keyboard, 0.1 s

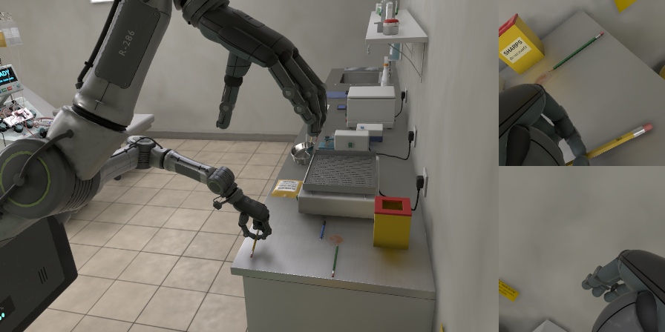R 14 179 576, 0 100 0, 96 0 -27, 114, tips 18 -13 147, 25 124 148, 5 125 149, -15 125 145, -33 123 122. L -34 815 1234, 0 100 0, -98 0 22, 0, tips 21 -46 127, 22 -64 130, 8 -54 74, -12 -51 67, -26 -50 61. Camera 1747, -3 40 92, 100 7 0

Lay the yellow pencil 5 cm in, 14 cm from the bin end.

R> d1 w1 L> f4 thumb 0 3 2 index 0 -3 2
